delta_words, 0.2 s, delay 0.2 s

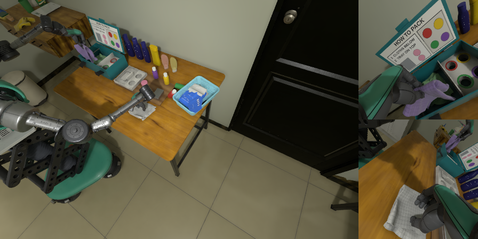R -281 784 563, 0 100 1, -77 0 63, 28, tips 15 26 124, 21 68 125, 4 68 126, -12 69 122, -28 70 109. L -680 641 979, -1 100 0, -53 0 -85, 0, tips 15 -39 126, 21 -53 126, 2 -50 125, -13 -47 122, -28 -49 110. Base. Camera 1528, -6 86 51, 100 7 0

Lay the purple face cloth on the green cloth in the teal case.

R right 0t500500500i500500500m500500500r500500500l500499500 L left 1 down 30 near 1 tipnear 1 tipleft 1t505460479i497524489m503511494r500500500l500500500 B500500500
